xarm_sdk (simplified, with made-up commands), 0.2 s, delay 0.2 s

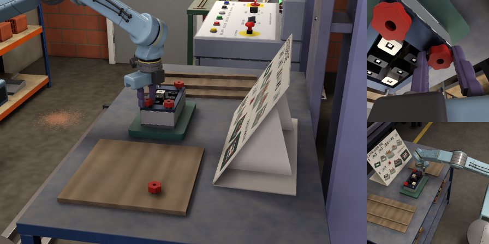R 717 53 97, 0 0 -100, -57 -82 0, 29. Base. Camera 1025 -1158 615, -16 89 -43, 98 18 0
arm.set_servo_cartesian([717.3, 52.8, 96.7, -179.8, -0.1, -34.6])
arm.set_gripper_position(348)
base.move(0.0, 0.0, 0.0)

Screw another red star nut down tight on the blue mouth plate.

arm.set_servo_cartesian([724.0, 40.7, 95.6, -179.8, 0.5, -87.2])
arm.set_gripper_position(0)
base.move(0.0, 0.1, 0.0)
